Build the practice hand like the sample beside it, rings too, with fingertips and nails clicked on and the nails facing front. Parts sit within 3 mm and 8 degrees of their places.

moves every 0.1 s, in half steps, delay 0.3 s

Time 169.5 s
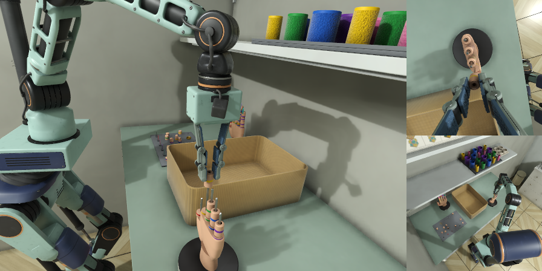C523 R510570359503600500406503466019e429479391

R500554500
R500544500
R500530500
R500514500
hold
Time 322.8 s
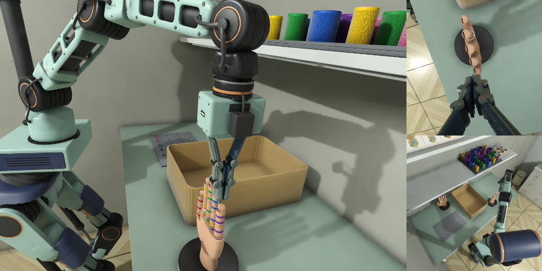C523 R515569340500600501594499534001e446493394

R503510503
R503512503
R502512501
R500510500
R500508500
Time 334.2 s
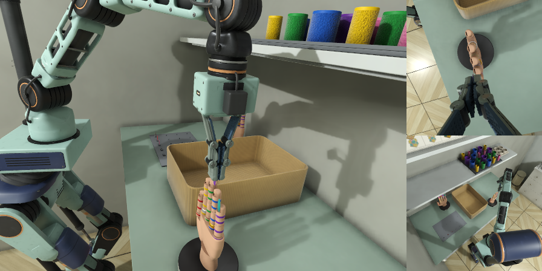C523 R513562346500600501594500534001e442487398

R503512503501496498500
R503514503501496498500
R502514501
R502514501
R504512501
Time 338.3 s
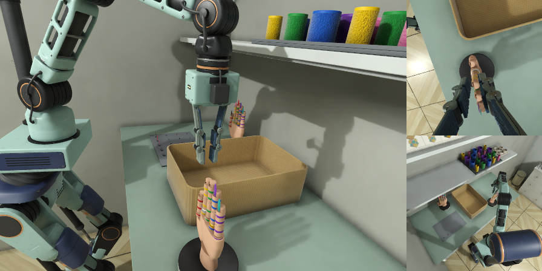C523 R506563373502600500593499536018e429471415

R465522619
R463524619
R463524619
R461526618
R461526618
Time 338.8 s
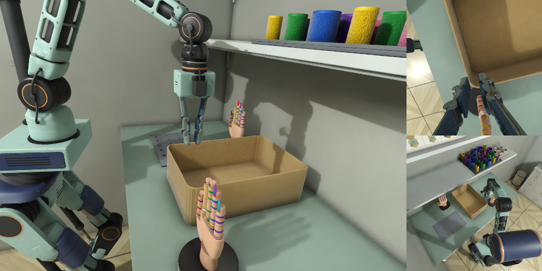C523 R496569406501600500593499536018e415464426

R461528618
R462530616
R459532618
R458530615
R458532613
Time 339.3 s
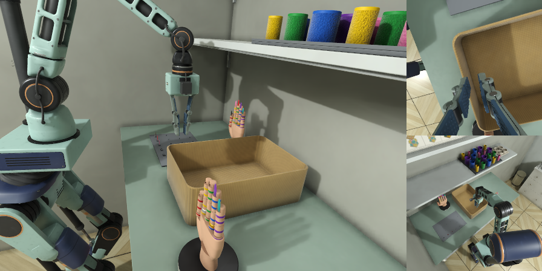C523 R485576439501600500593499536018e409462433

R460534616
R458536615
R457538611
R456540613502502501500
R456540613e521520547
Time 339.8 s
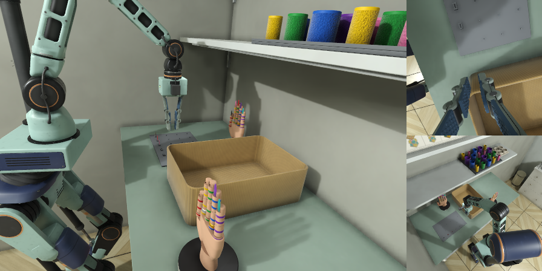C523 R474585471501600500593499536018e409463442

R457542611
R455544608
R453550608
R454552604
R459556595
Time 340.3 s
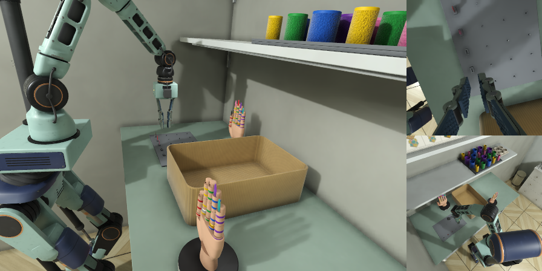C523 R461597501500600500594500535018e414470457

R465556580
R476548554
R489536528
R497520510
hold
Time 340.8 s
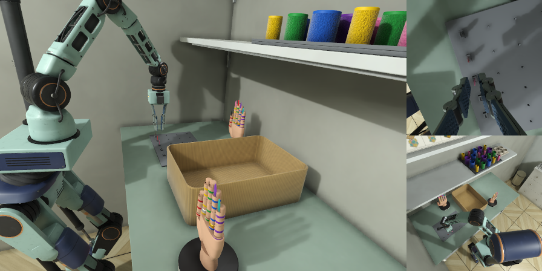C523 R450610525500600500594500535018e416479473

hold
hold
hold
R497516497
R493530496
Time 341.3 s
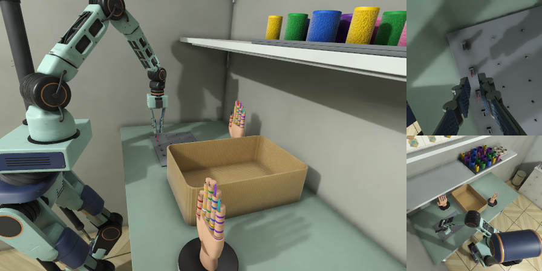C523 R449615529500600500594500535018e417482477

R495534497
R498528499
R500518500
hold
hold
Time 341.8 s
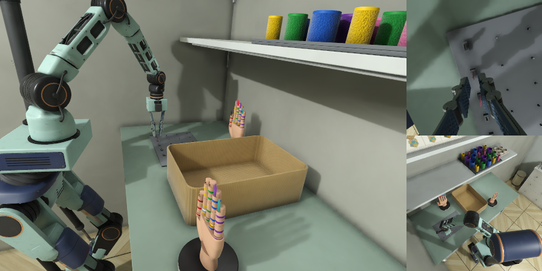C523 R448621528500600500594500535018e418485479

hold
R501500498500498500482
hold
hold
hold
hold
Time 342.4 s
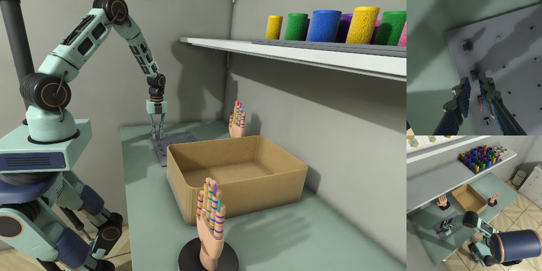C523 R448623528500600500593500536015e419485480

hold
hold
hold
R500480500
R502454501
R505424497
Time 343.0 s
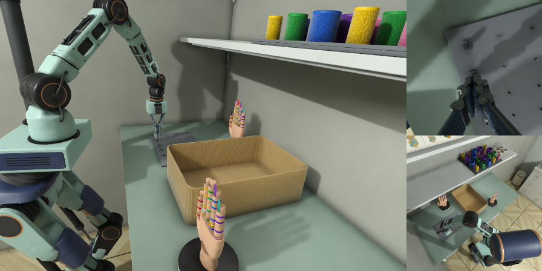C523 R448623528500600501593500536001e419485480

R512400495
R520384489
R525378484
R529380476498502501500
R536380472
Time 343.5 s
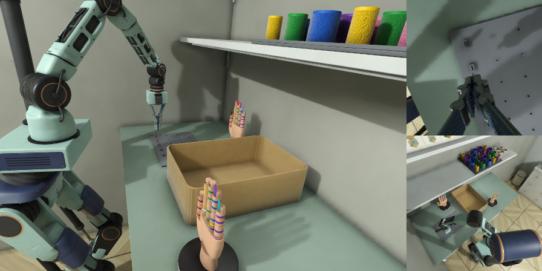C523 R449607528500600501593499536001e414477472

R540382467
R541386463
R542386459
R543390455
R544392449
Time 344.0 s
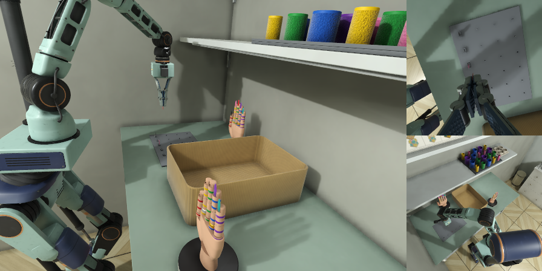C523 R459570520500600501594500535001e407466455

R546396444
R547400438
R547404432
R549408424
R548414419500502500500
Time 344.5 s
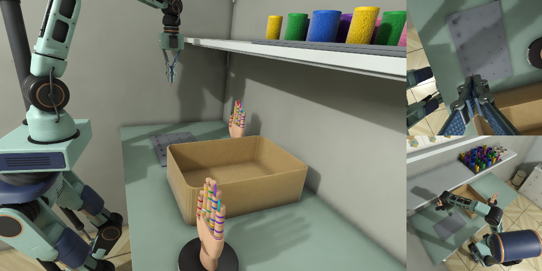C523 R471540507500600501593500536001e405463447

R547420413
R547428407
R545438400
R545444392
R542456387
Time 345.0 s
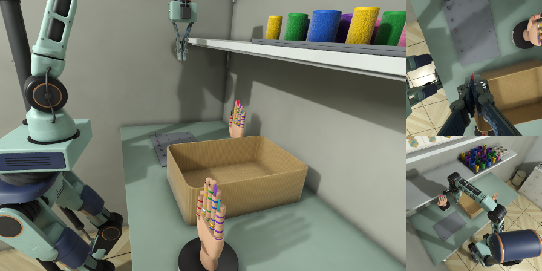C523 R483516485500600501594499535001e408463442

R540466384
R537478380
R534488379
R529498379
R528508377498502501500
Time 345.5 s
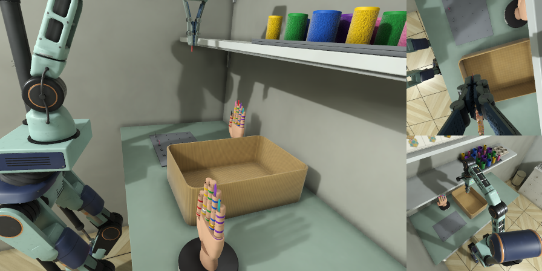C523 R494504457500600501594499535001e414464437

R526518375
R523528378
R519536379
R519542381
R516550384
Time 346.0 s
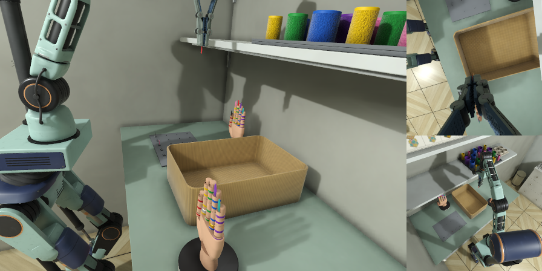C523 R503505420499600501594500534001e423467427

R515556388500500500500
R512564391
R511570393
R510576399
R509582403
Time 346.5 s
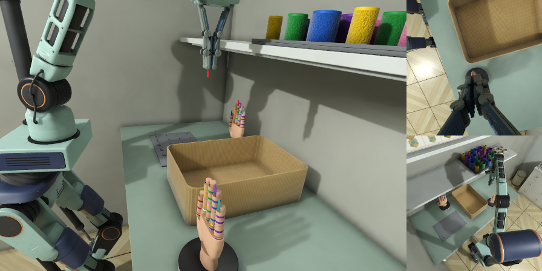C523 R508518388499600501594500534001e430472416

R507590411
R506596421
R504598435
R502592453
R501572473
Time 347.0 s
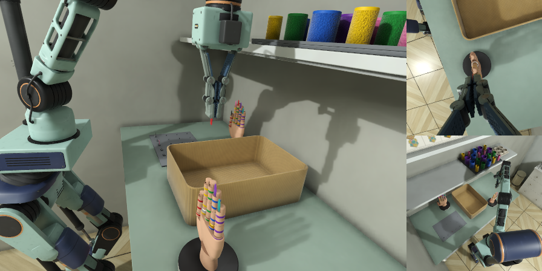C523 R510541361499600501594500534001e437479405

R501548490
R501524498
hold
hold
hold
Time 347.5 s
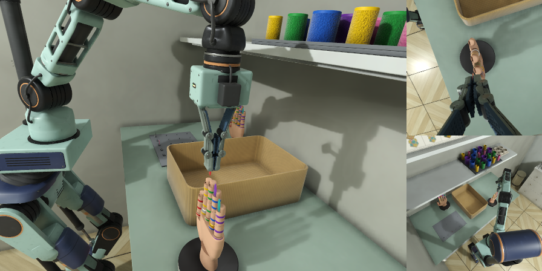C523 R511561352500600501594500534001e440483402

R499510502501498498500
R501522502501496498500
R503522503
R506516502
R504510501
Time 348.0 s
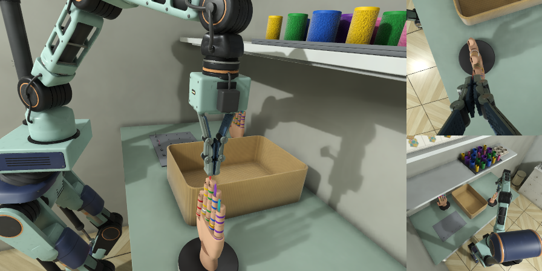C523 R511563352501600501593499535001e439483402

R502510501
R500510500
R500508500
hold
hold
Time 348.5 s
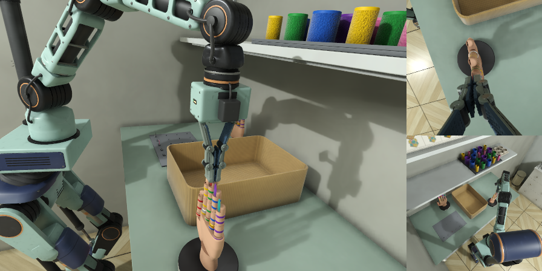C523 R511567352501600501593499536001e440483402

hold
R499506502
R499512502
R499514502
R500518500
hold
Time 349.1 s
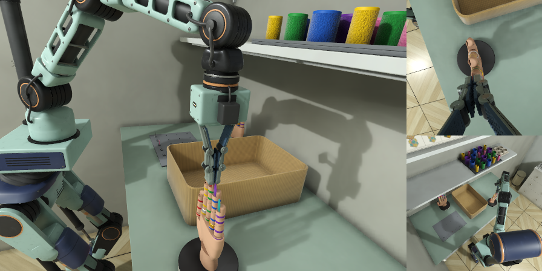C523 R511568352501600500593499536001e440483402

hold
R499506502
R500496500
hold
hold
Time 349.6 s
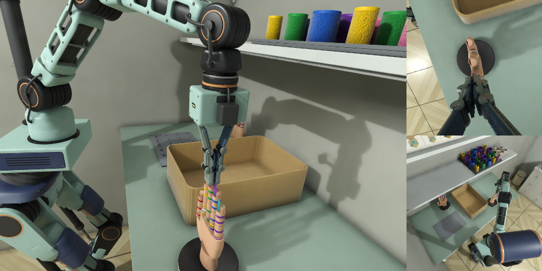C523 R511568352501600500593499536001e440483402

R499496502500500500512
hold
hold
hold
R499500498
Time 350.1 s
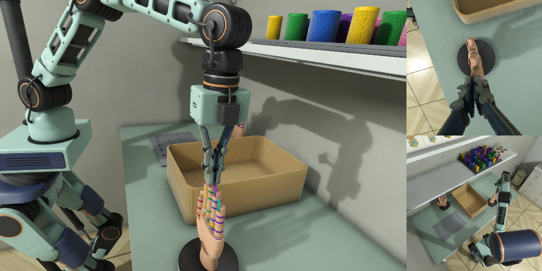C523 R511567352501600500593499536013e440483402

hold
R500500500
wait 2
R500486500
R499472504
R494476521
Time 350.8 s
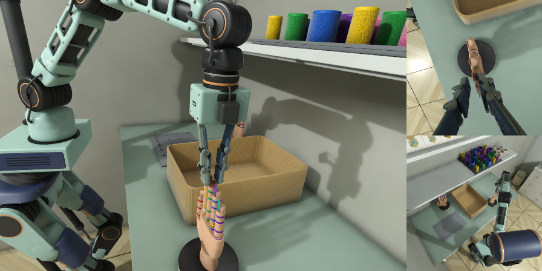C523 R511567352500600501593499536018e440483402

R489492543
R483502574
R477506597
R473510613
R469514618
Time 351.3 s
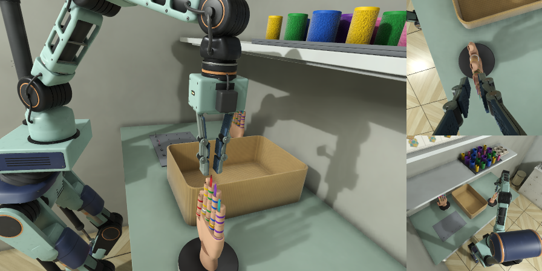C523 R510563359501600500593499536018e436478408

R467518618
R468518616
R467520618
R467522618
R465522617
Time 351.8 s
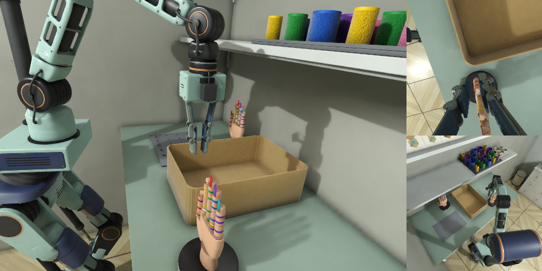C523 R502566387501600500593499536018e425469420

R465522617
R466524615
R464526615500500500500
R462526616
R462524614
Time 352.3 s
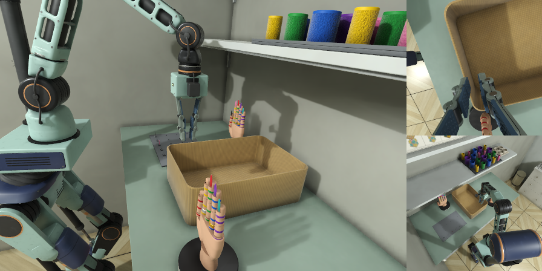C523 R493572419501600500593499536018e414464429

R463528612
R463530612
R460530614
R461530612
R458530613
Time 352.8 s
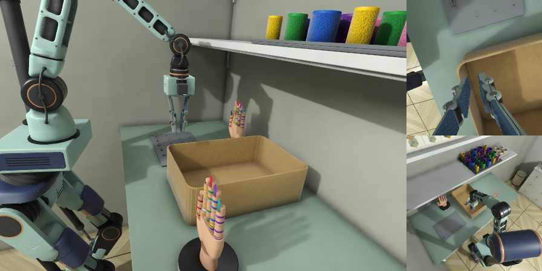C523 R482580451501600500594500535018e409462436

R458532613
R457532609e515514539
R457534611
R458536607
R455536608
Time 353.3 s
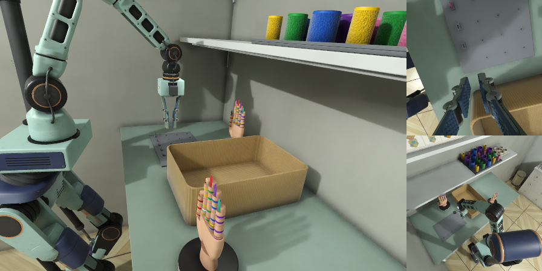C523 R471588482500600500594500535018e411465446

R453538610
R452540607
R453544603
R453546601
R457546592
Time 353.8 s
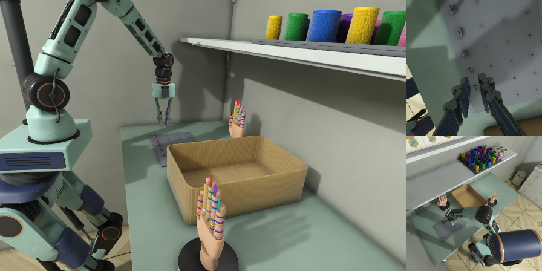C523 R458598512500600500594500535018e414471461

R461546579
R474540553
R486532529
R495518511
hold
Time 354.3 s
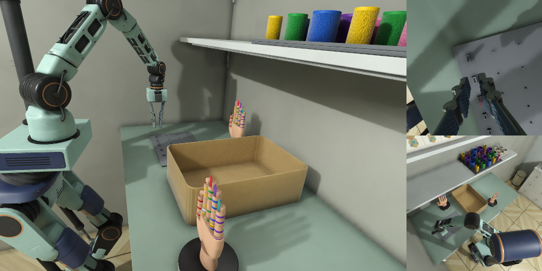C523 R445611538500600500594501535018e414483480

hold
hold
R498514499
R494530498
R496534499
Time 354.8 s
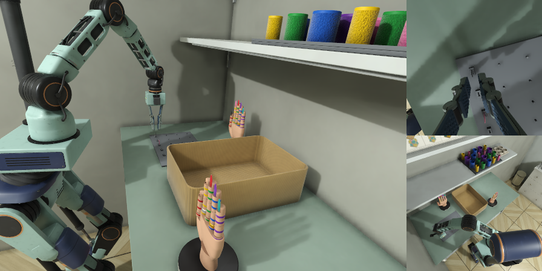C523 R443615542500600500594500535018e414486484

R499530498
R501516498
hold
R500500500
hold
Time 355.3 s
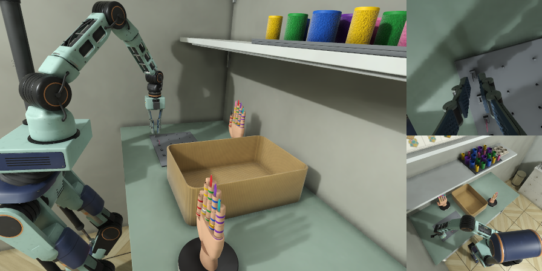C523 R443622542500600501594500535018e415489486

R500500500498498499482
R500500500
R500500500500500500500
R500500500
hold
hold
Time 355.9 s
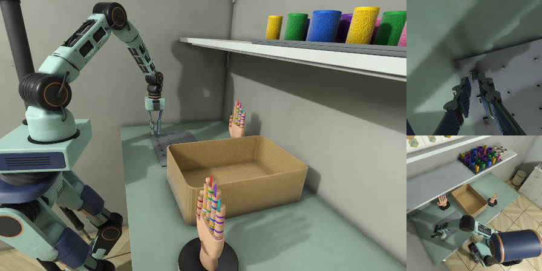C523 R443622542500600500593500536007e415490487

hold
hold
R500480500
R501456498
R504424491e492460461
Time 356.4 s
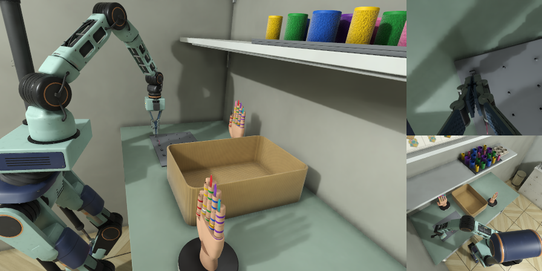C523 R443622542500600500593500536001e415490487

R513400483
R522386471
R528384462
R534386457
R537388454
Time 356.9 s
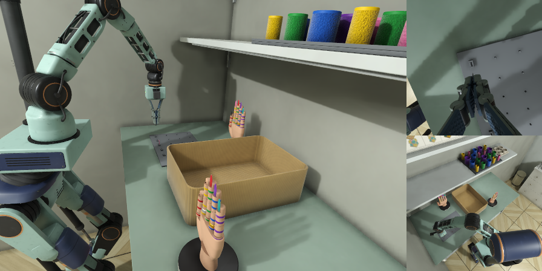C523 R445600538500600501593500536001e412478475

R540386450
R543390447498502499500
R546394444
R546396442
R549398440
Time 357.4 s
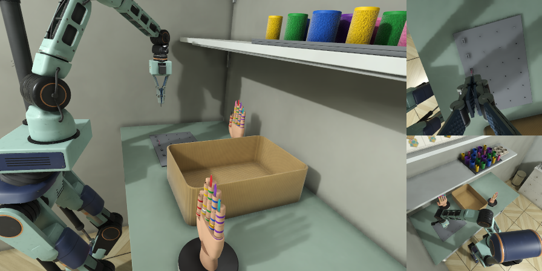C523 R456569525500600501593499535001e407467458

R551402437
R553406431
R553408425
R554414419
R555422417499502502500
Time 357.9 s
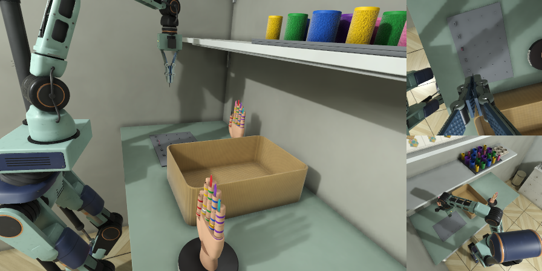C523 R469541508501600501593499535001e404463448

R555432409
R554442402
R554452394
R551464391
R547478384
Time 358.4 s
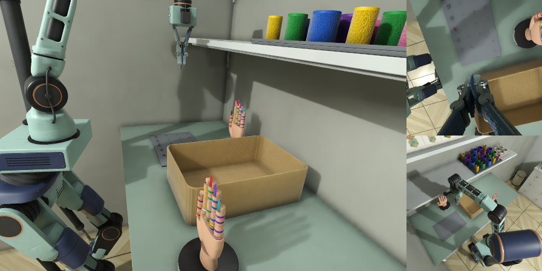C523 R484520483500600501594500535001e407463442

R544490379
R537504380
R534518379
R530530378
R525538378
